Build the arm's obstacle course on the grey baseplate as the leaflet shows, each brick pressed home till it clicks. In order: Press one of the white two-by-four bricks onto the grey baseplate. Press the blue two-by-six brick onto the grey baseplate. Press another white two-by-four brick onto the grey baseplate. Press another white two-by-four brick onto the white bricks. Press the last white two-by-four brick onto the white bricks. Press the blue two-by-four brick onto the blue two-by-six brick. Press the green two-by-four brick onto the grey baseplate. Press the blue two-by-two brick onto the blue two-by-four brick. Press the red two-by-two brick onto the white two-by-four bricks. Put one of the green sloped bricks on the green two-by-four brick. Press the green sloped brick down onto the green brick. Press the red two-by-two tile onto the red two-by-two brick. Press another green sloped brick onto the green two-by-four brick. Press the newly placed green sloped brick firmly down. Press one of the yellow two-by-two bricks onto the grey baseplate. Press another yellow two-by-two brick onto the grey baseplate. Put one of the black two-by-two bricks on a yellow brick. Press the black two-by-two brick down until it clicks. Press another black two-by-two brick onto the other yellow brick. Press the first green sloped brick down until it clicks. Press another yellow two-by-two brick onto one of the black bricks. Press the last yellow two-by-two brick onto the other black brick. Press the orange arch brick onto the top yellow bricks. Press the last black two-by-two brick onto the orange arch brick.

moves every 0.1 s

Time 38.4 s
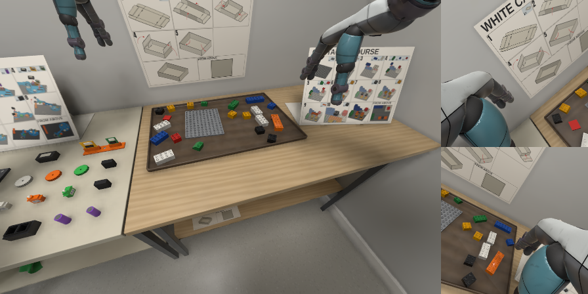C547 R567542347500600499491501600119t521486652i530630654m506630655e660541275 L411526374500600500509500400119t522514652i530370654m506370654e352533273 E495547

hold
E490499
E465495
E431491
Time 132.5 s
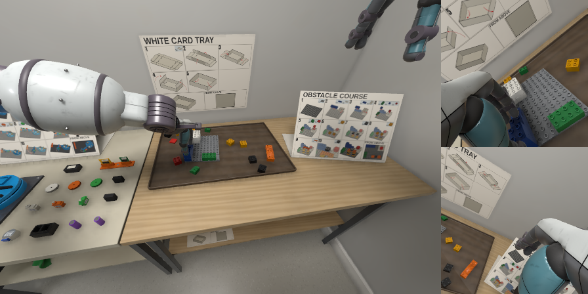C542 R578509337500600499502501600119t521486652i530630654m506630655e659520264 L466603369499600503501503400043t521473653i529409654m506410655e367508294 E502541

L500492500m500501500e497503498
Le497504499
hold
L500500500
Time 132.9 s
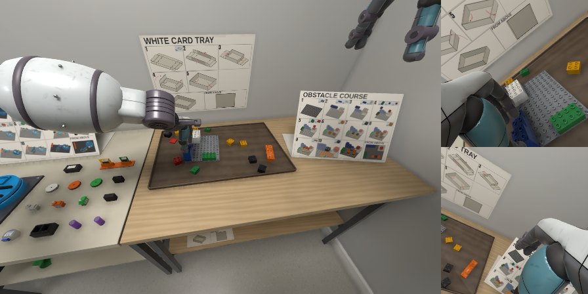C542 R578509337500600499502501600119t521486652i530630654m506630655e660521264 L466600369499600503501503400042t521473653i529411654m506411655e366510294 E502541

L500499500t500503500i500498500m500497500
L499494500500499500500t500505500i500495500m500495500
L497490499500497500500
L493490498500492500500
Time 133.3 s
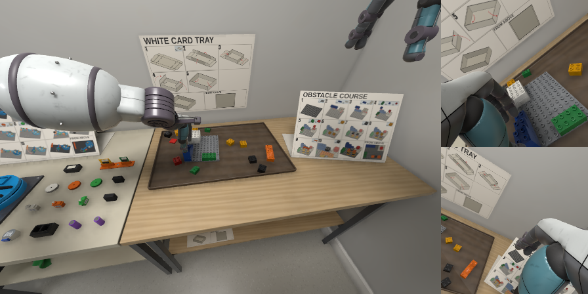C542 R578509337500600499502501600119t521486652i530630654m506630655e659521264 L465598368499600503503503400050t521477653i529407654m505407655e365509293 E502541

L488493496499486500500e501495499
L483497495499481500500e502495500
L481501495499478500500e501497501
L481510495499479500500e503502504
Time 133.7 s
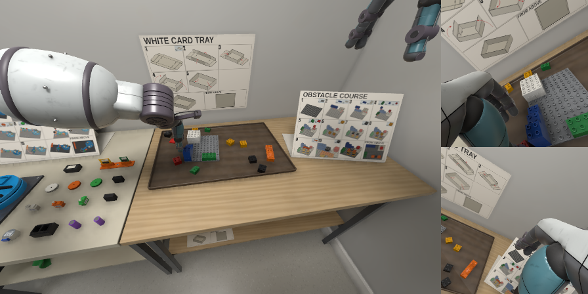C542 R578509337500600499502501600119t521486652i530630654m506630655e659520264 L459596367499600502524502403051t521478653i529406654m506406655e365507293 E502541

L483519495499481500500e503507506
L488528497499486500500e504510508
L493532499499492500500e505513509
L497527500500496501500
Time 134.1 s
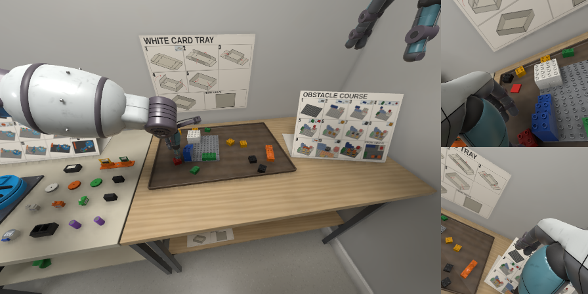C542 R578509337500600499502501600119t521486652i530630654m506630655e659521265 L453605365500600500547500412051t521478653i529406654m506406655e367512295 E502541

L499519499
L500509499500500500500
hold
L499500500
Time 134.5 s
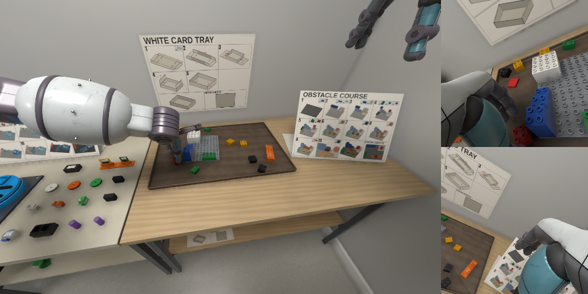C542 R578509337500600499502501600119t521486652i530630654m506630655e659520264 L453611365500600500549500413051t521478653i529406654m506406655e367514297 E502541

hold
hold
hold
L500506500t501496501i500503501m500504500
